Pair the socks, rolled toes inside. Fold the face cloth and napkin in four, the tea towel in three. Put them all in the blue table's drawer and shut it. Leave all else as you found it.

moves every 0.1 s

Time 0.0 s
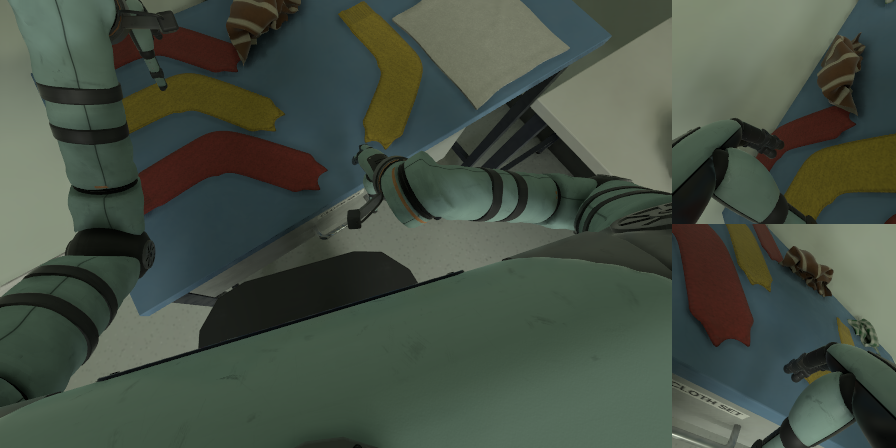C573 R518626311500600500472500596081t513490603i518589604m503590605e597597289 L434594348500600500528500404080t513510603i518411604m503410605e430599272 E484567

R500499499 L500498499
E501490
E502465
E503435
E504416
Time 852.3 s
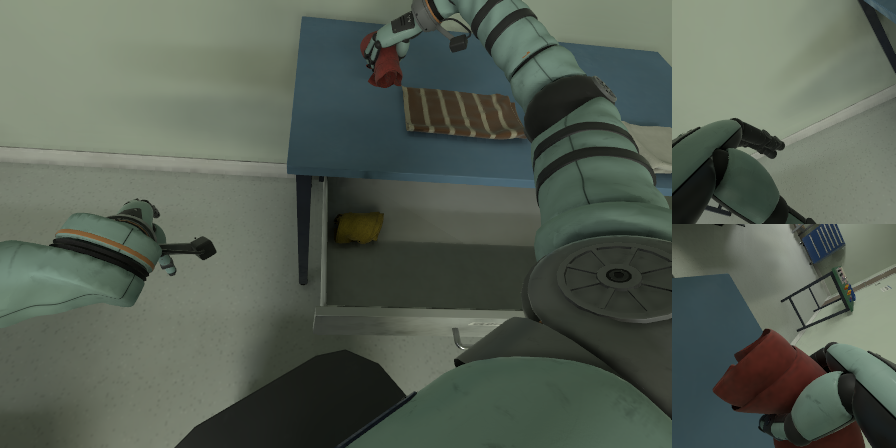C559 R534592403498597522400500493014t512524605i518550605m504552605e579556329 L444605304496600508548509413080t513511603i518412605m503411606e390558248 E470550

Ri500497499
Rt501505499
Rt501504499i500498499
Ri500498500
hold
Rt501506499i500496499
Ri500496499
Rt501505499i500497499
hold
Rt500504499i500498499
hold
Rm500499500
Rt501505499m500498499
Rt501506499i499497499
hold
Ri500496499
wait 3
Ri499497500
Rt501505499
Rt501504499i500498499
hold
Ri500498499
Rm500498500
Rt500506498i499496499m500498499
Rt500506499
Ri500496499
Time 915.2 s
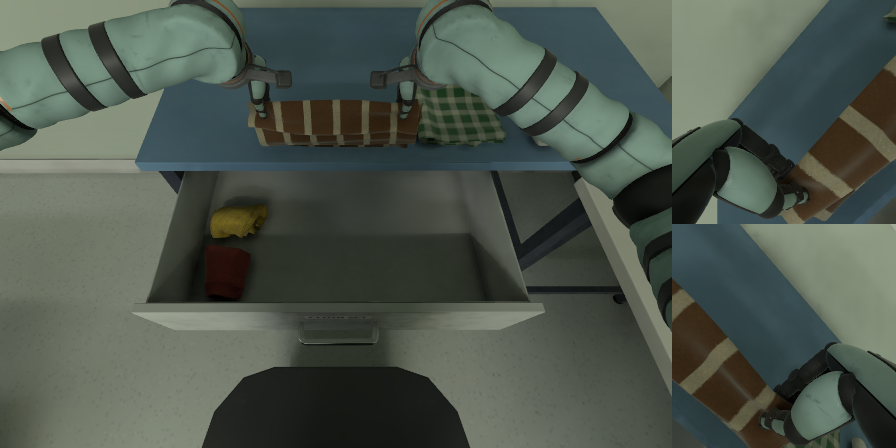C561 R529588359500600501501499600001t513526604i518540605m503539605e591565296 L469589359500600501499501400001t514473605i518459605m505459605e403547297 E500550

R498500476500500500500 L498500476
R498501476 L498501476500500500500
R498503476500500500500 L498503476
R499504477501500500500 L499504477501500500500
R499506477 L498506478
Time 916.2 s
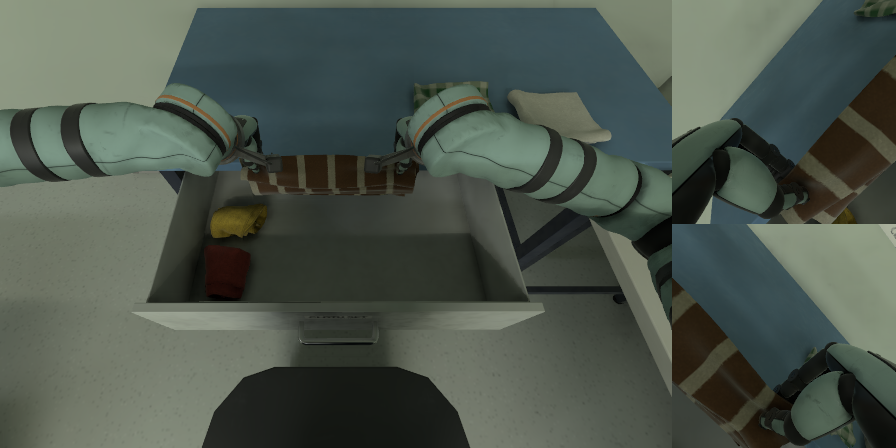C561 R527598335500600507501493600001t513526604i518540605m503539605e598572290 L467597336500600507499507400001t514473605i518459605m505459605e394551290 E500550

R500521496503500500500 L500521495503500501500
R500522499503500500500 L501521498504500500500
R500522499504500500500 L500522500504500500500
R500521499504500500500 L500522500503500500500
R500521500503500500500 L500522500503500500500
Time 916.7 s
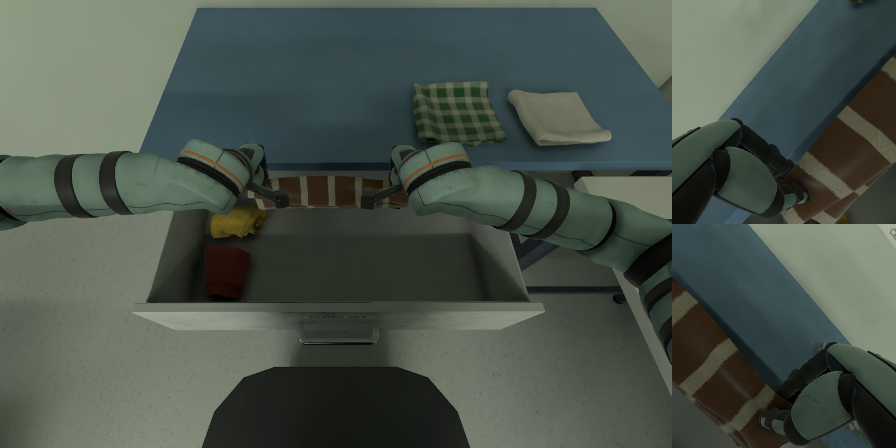C561 R527610335500599513501487599001t513526604i518540605m503539605e598580284 L467610335500599513499513401001t514473605i518459605m505459605e394561288 E500550

R500521500503500500500 L500522500504500500500
R501522500503500500500 L500521501
R501521501503500500500e500505494 L500521501503500500500e503511497
R500521504e499503497 L499521503
R500520506502499500500 L500520505502500500500
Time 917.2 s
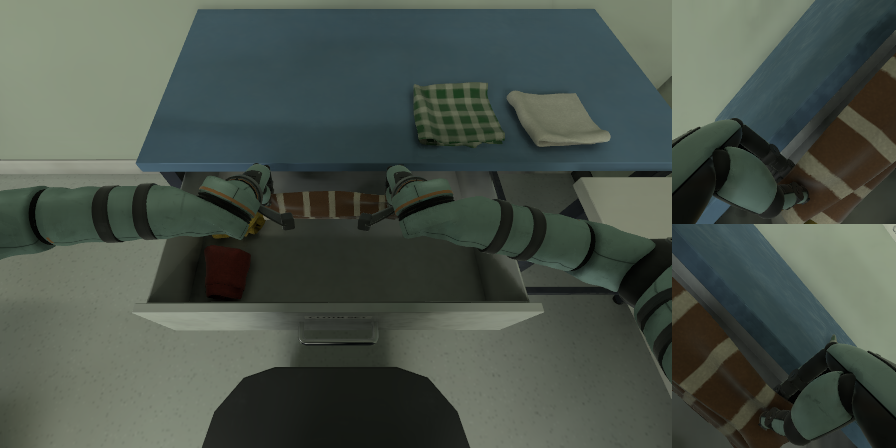C561 R527623337500598518501482598001t513526604i518540605m503539605e598585281 L467624337500598518499518402001t514473605i518459605m505459605e396569287 E500550

R500520507502499500500 L500519508502500500500
R500518509502500500500 L500518510
R501517510 L500517510501500499500
R501515510 L500515510
R500511508501500501500 L500511508501500500500
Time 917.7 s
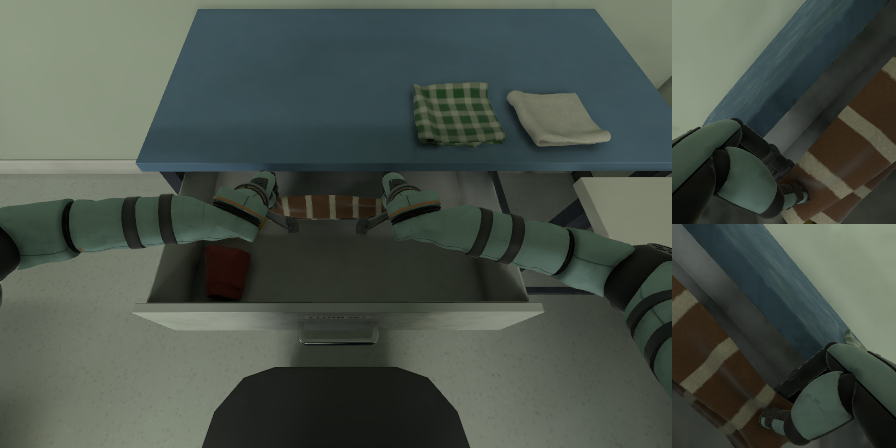C561 R527633341501598520500480598001t513526604i518540605m503539605e596588281 L467633342500598520499520402001t514473605i518459605m505459605e399574286 E500550

R500506506 L500506505
R500502502 L500502502501500500500
hold
hold
hold
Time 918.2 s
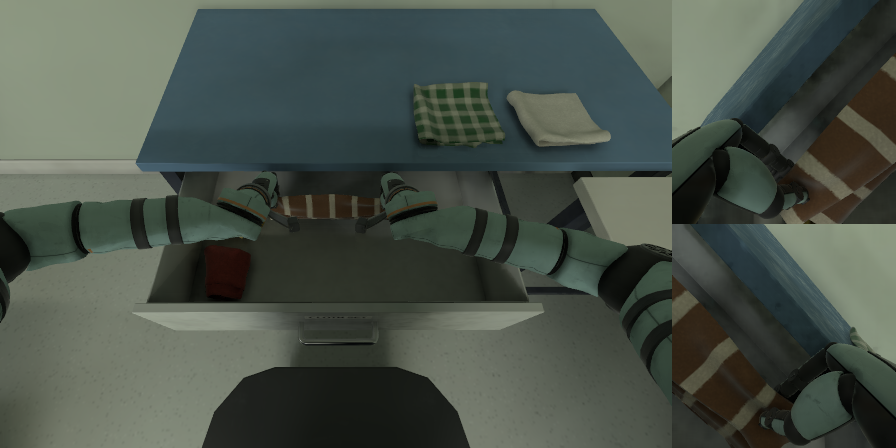C561 R527637344500598521501479598001t513526604i518540605m503539605e595588281 L467637344500598521499521402001t514473605i518459605m505459605e400575286 E500550

hold
hold
hold
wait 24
R501499500502500500500 L500498500502500500500
R501499501504500500500e500499501 L500498501504500500500
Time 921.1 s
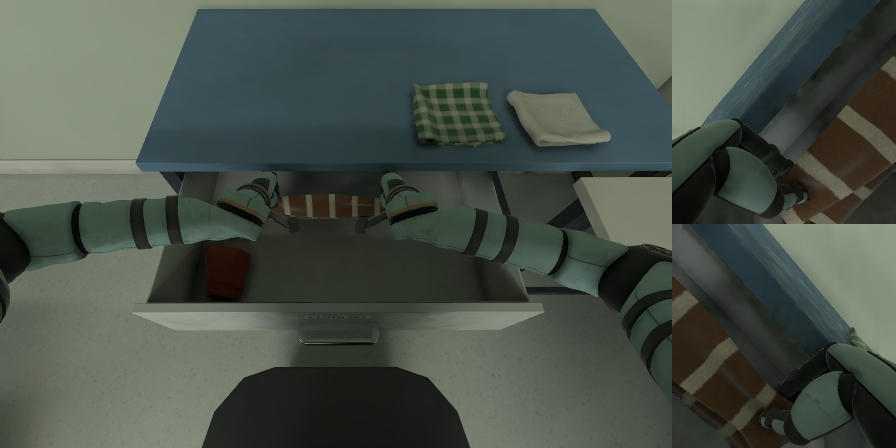C561 R527637344500598522501478598001t513526604i518540605m503539605e595588280 L467636344500598522499522402001t514473605i518459605m505459605e400575286 E500550

R500499502507500500500 L500499502507500500500e502503500
R500499503509500500500 L500500503509500500500
R500500504510500500500 L500501503510500500500
R500501504510500500500 L500501504510500500500
R500503504510500500500 L500503505510500500500
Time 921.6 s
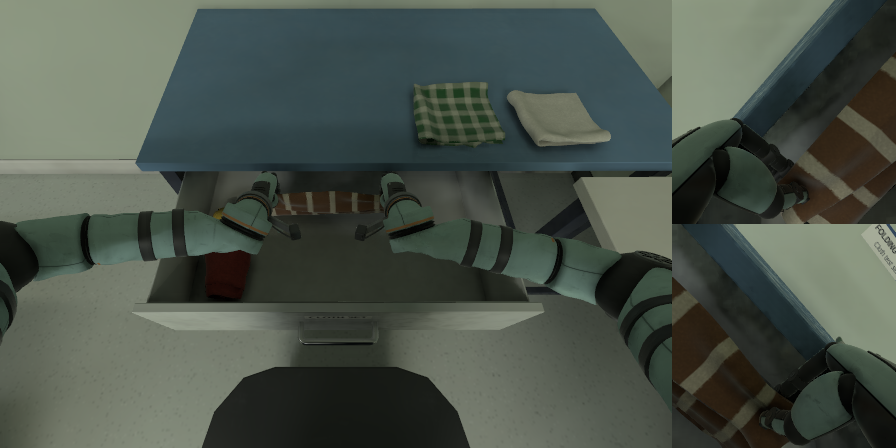C561 R527637347500593537501463593001t513527604i518540605m503540605e595591279 L467637347500593537499537407001t514473605i518459605m505459605e400579284 E500550

R500505505510500500500 L500505505510500500500
R500507504506500500500 L500507504507500500500
R500509502i496478487 L500509502m499510494
R501510501e496501502 L500510501500500500500
R501510499499500500500e496500502 L500510499499500500500
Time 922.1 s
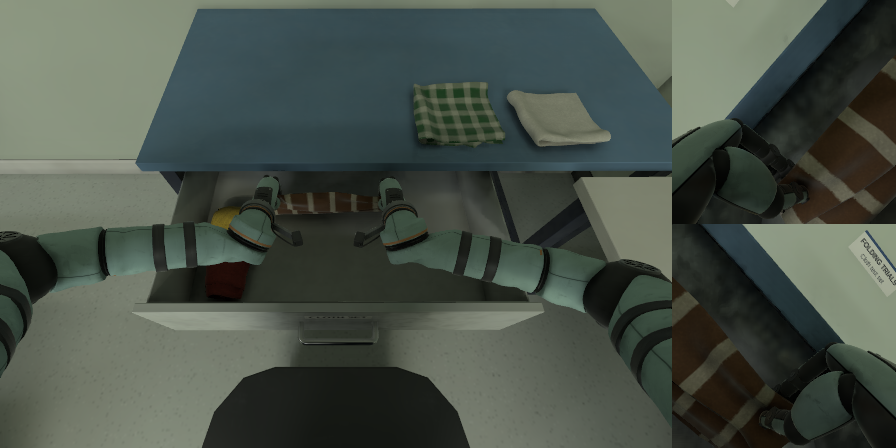C561 R527641349500589545501455589001t513527604i518540605m503540605e593593278 L467641350500589545499545411001t514473605i518459605m505459605e403584283 E500550

R500508496496500500500e497500501 L500509495496500500500
R500506492494500500500m502489494e499499501 L500506492493500500500
R500505490492500500500 L500504490492500500500i497522488
R500504489490500500500 L500504489491500500500
R500503489490500500500t503534484 L500503489490500500500e499493505
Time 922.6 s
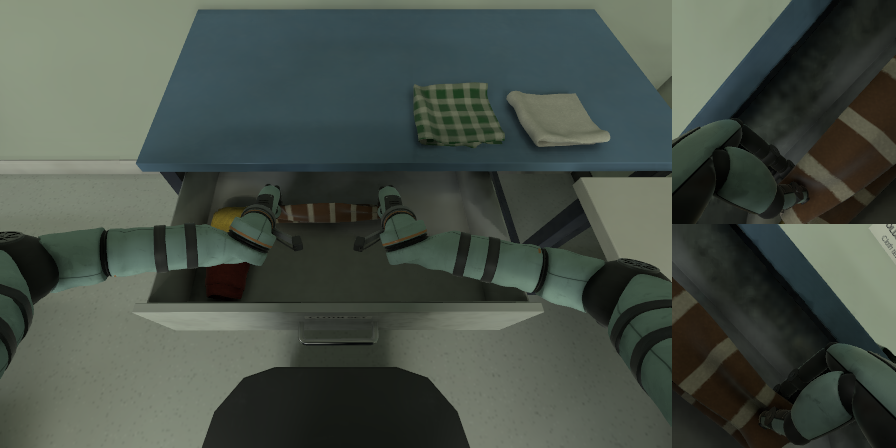C561 R527647346500594535500465594001t514526604i518540605m503539605e593593278 L467647346500593536499536407001t514473605i518459605m505459605e403583283 E500550

R500503490491500500500 L500503490490500500500t503466483
R500503490491500500500 L499503490491500500500
R500504489490500500500m502489493 L500504489491500500500
R500504489491500500500 L500504490491500500500
R501504490491500500500 L500504490491500501500
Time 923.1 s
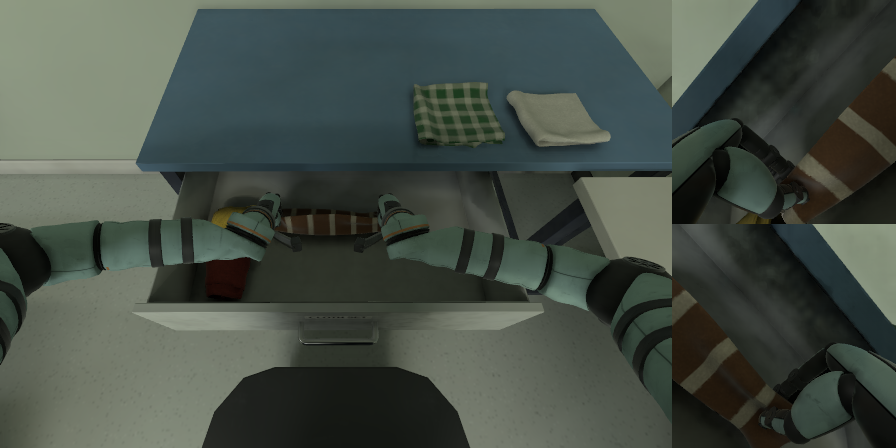C561 R527650339500599516501484599001t514527605i518540605m503539605e593592278 L467650340500599517499517401001t514473605i518459605m505460604e402581284 E500550

R501504490491500500500 L500504489491500500500
R500504490492500500500 L500504490491500500500
R500504490492500500500e499496504 L500504490492500500500
R500503490492500500500e499496505 L500503490492500500500
R500502492494500500500 L500502492494500500500
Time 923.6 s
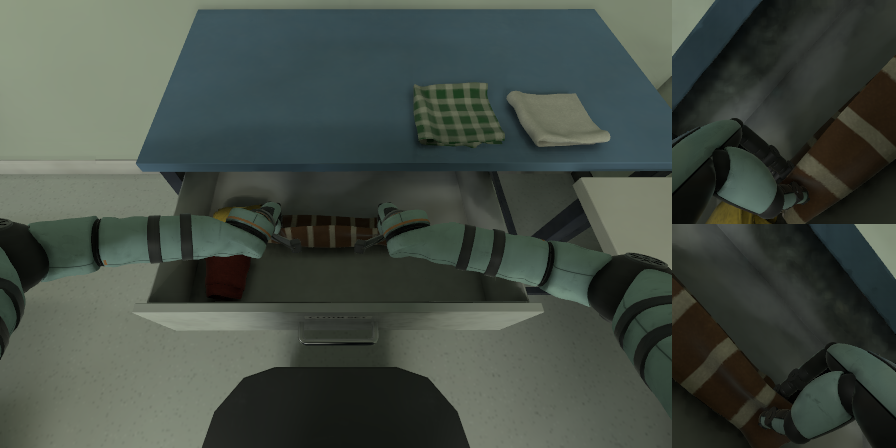C561 R527653333500600500501500600000t514527605i518540605m503539605e593591279 L467653334500600500499500400001t514473605i518460605m505460604e402579285 E500550

R501501495496500500500 L500501495496500500500
hold
R500499499 L500499499
hold
hold
R500499500499500500500 L500499500499500500500
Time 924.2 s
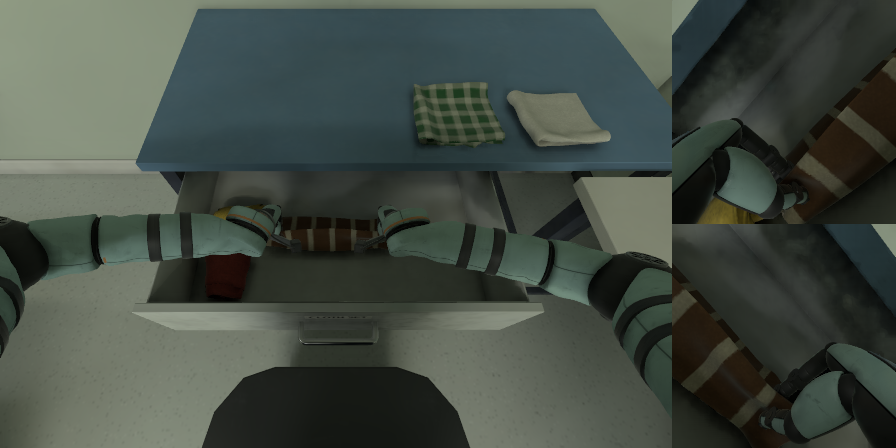C561 R527654332500600497501503600000t514527605i518540605m503539605e593591279 L467654332500600497499497400001t514473605i518460605m505460604e402579285 E500550

R500500501498500500500 L500500501498500500500
R500500503497500500500 L500501503497500500500
R500501504497500500500 L500501504497500500500
R500503504497500500500 L500502504497500500500e506496506
R500504503497500500500 L500504504497500500500
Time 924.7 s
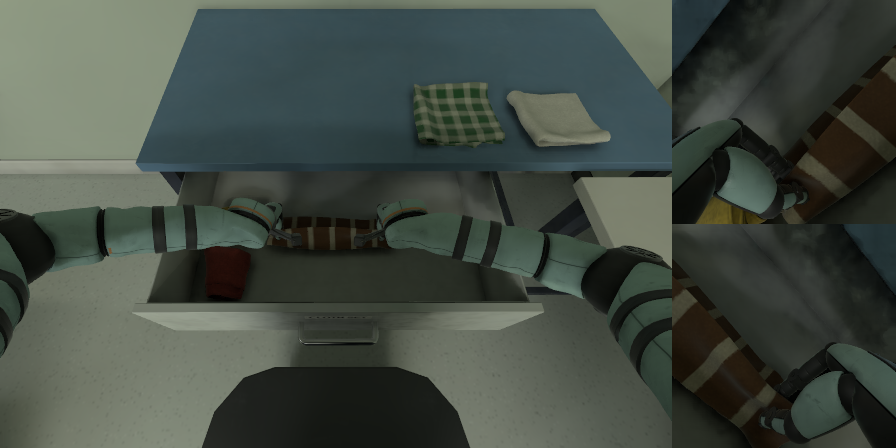C561 R527656334500600491501509600000t514527605i518540605m503539605e592590281 L467656335500600491499491400001t514473605i518460605m505460604e404578287 E500550

R501504502 L500504503
R501504501 L499504501t503465483
R500505499 L500505499
R500505498501500500500 L500505498501500501500
R500505497503500500500 L500505496503500501500m500510495
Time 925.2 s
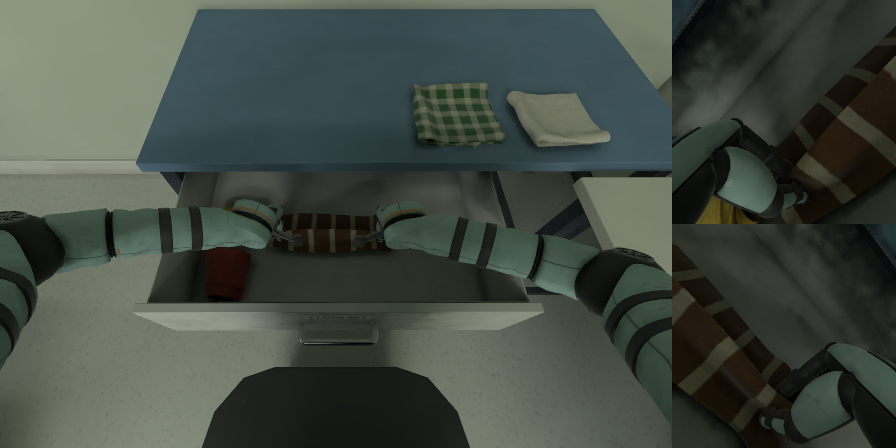C561 R527659334500600491501509600000t514527605i518540605m503539605e590591281 L467659335500600491500491400001t514473605i518459605m504460604e406580288 E500550

R500505496504500500500 L500505495504500500500
R500504495504500500500 L500504495504500500500i497522487
R500503495504500500500 L500503495504500500500m501510494
R500502496503500500500 L500503496503500500500
R500501497502500500500 L500501497502500500500t503464482
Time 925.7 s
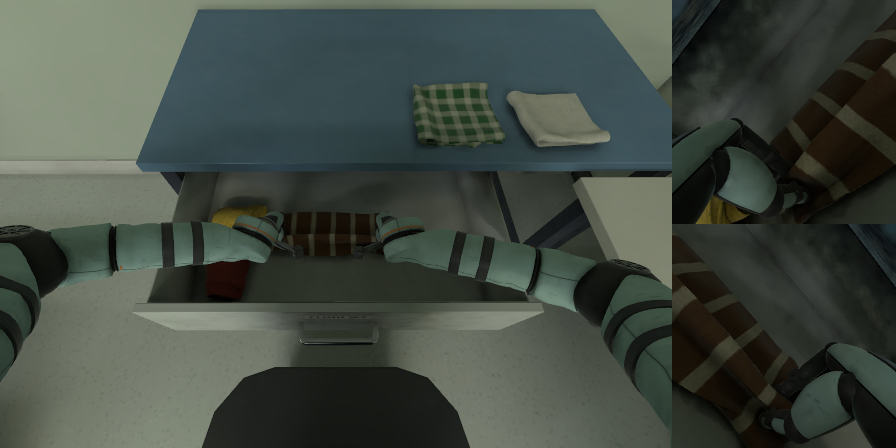C561 R527662333500600498501502600000t514527605i518540605m503539605e591594278 L467662333500600498499498400001t514473605i518460605m504460605e405583285 E500550

hold
L499499499
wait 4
L500499500
R501499500
hold
hold
hold
R500499499 L500500499
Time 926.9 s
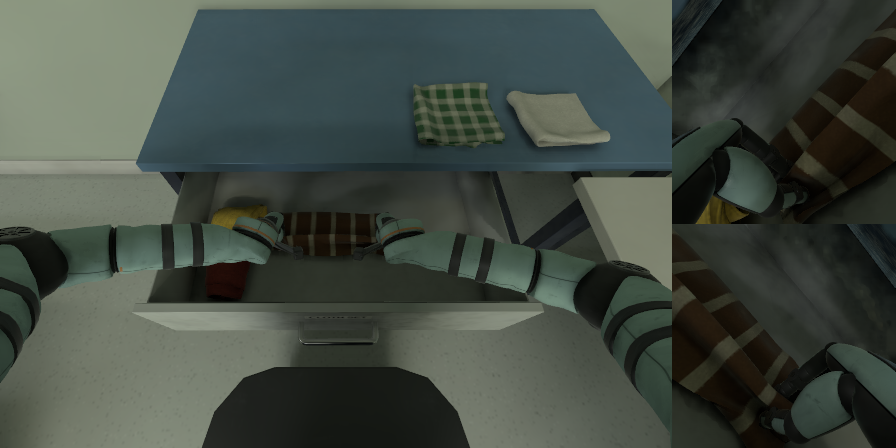C561 R527662333500600498501502600000t514527605i518540605m503539605e591594278 L467662333500600498499498400001t514473605i518459605m504460605e405584285 E500550

R500500499501500500500 L500500499501500500500
R500501499 L500501499
R500502498501500500500 L499502498501500500500
R501502498501500500500 L499502498501500500500
R501501499501500500500 L500502499
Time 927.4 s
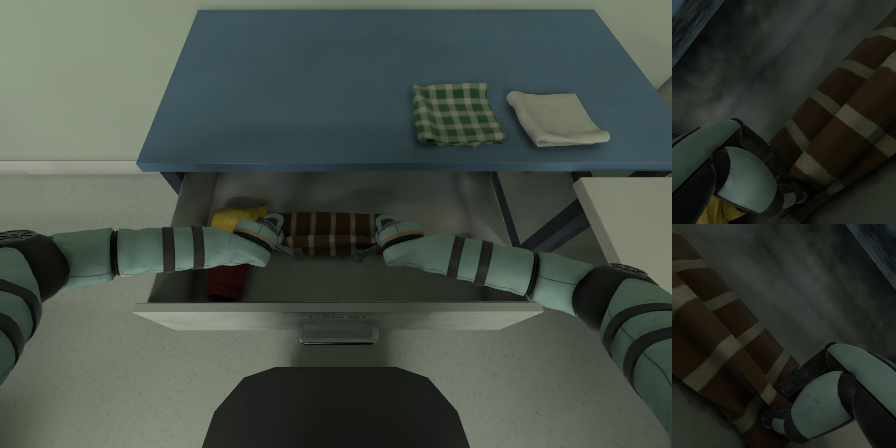C561 R527663333500600499501501600000t514527605i518540605m503539605e590595277 L467663333500600500499500400001t514473605i518459605m504460605e405585284 E500550

hold
hold
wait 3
R501501498t503533484i496479488m501490494 L499502498t503465483i497522488
R501501497t501521492i498491495m500501498 L499502497t501478491i499509495m500499498
R500501497t499495500i500516502m500522502 L499501496t499504500i500483502m499478502
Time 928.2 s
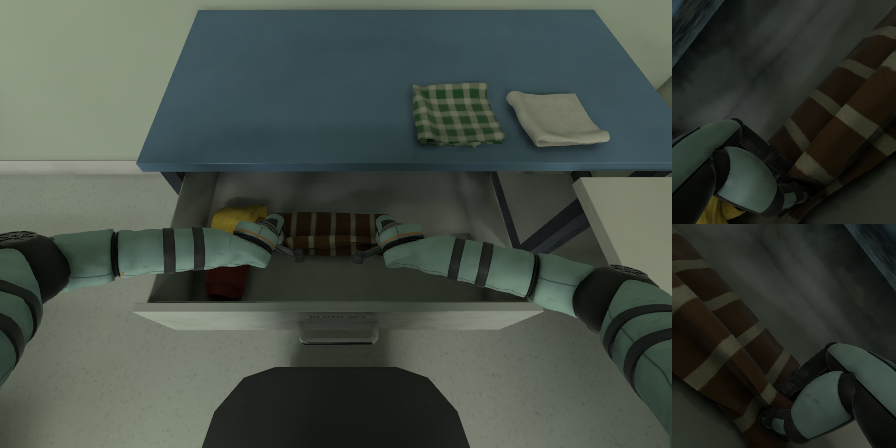C561 R527663332500600500501500600001t514527605i518541605m504540605e591595277 L467663333500600500499500400001t514473605i518459605m504459605e405585284 E500550

R500501496t499476500i500532502m500536501 L499501496t498524500i500465501m499469502
R501500496t500471500i501534499m501532499 L500500496t498530500i498465500m500467500
R501500496t500476499i500531496m501526498 L500500496t499527498i497470496m500474498
R500500496i500521495m500518497 L500500496t500511499m500481497
R500499496t500497500i500507499m500513498 L500499496t500502499i500497499m500488497
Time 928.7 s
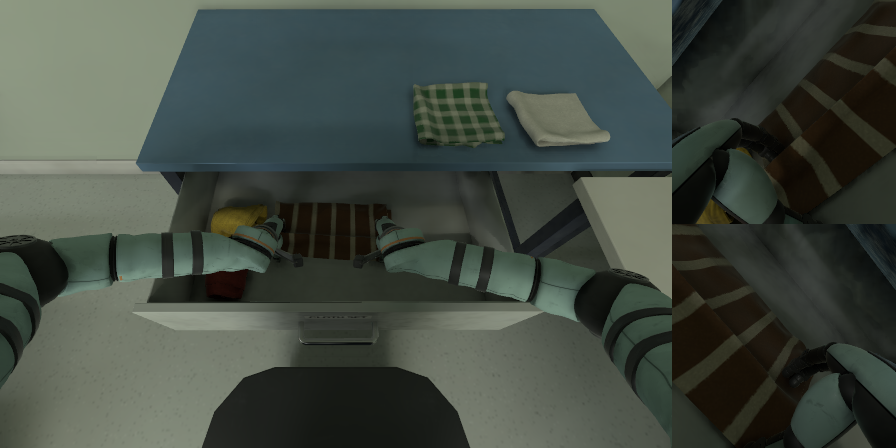C561 R527664330500600500501500600071t513500604i518584603m504582604e591596276 L467664331500600500499500400071t513501604i517417604m503417604e404585283 E500550

R500499496i500497501 L500499496t500498500i501504501
R500498496i500493502m500498501 L500498496m500501500
R500498496t500501500m500492502 L500498496m500507502
R500499496 L500499496m500508502
R500499496m500494501 L501499496m500506502
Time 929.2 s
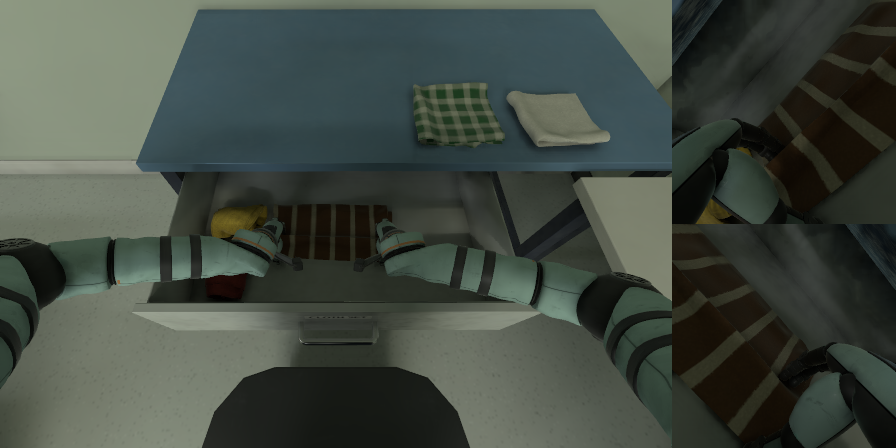C561 R527664328500600500501500600066t513501604i518578605m504580605e592597275 L467664329500600500499500400065t513499604i518422605m503420604e404586282 E500550

R500499496m499496501 L501498496m500504501e500499502
R500499496e500499503 L500499496e500498502
R500499497m499497500 L500499497
R500499497 L500499497
R500499496m500498500 L500499496
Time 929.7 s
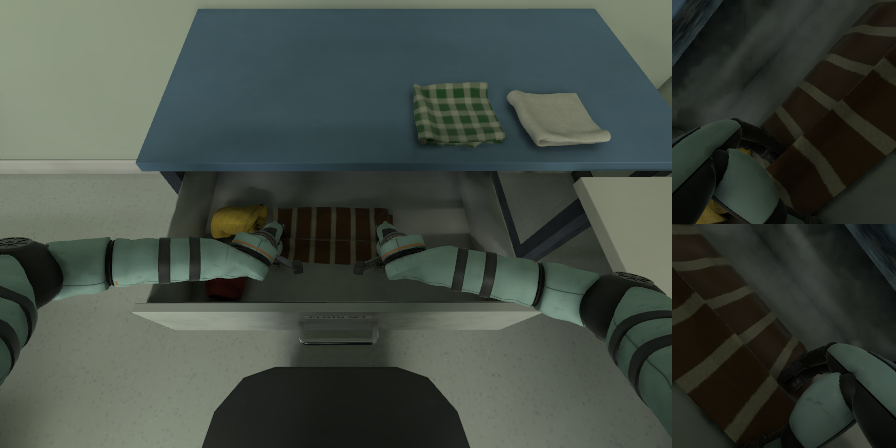C561 R527663327500600500501500600064t513501604i518578605m503577605e592596274 L467664327500600500499500400064t513499604i518422605m503422605e403585282 E500550

R500499495 L500499496
R500499496 L500499496
R500499496m501500500 L500499496
R500499496 L500499496
R500499497 L500499496
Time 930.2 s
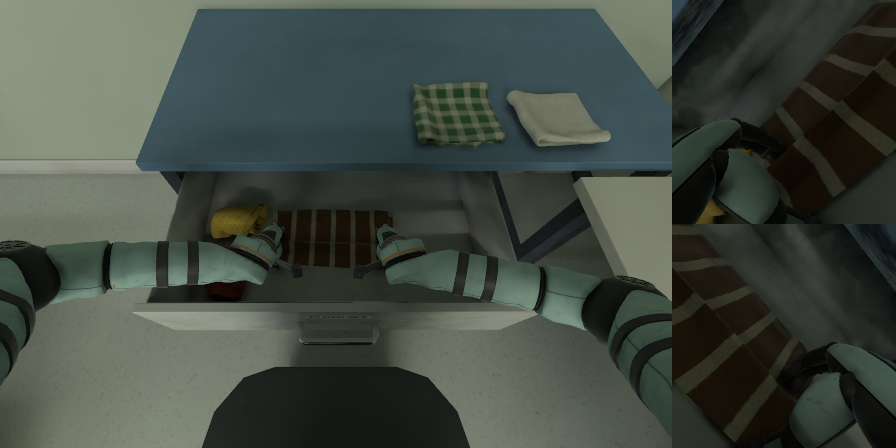C561 R527663325500600500501500600064t513501604i518578605m504577605e593597273 L467663326500600500499500400064t513499604i518422605m503422605e403586281 E500550

R500499497 L500499497m500501501
Rm500500501 L500499498
hold
Rm500501500
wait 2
R500498499 L500498499
R500495499 L500496499m500502499
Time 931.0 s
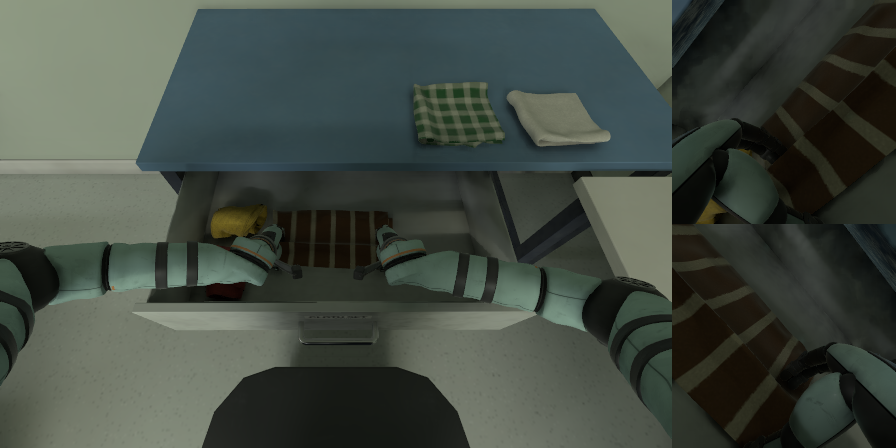C561 R527663324500600500501500600064t513501604i518578605m504578605e593597273 L467663325500600500499500400064t513499604i518422605m503422606e402586281 E500550

R500492499m499500500 L500492499
R500490500 L500490500m500500499
R501489500 L500489500
R500489500 L500488500m500498500
R500489501m501500500 L500488501
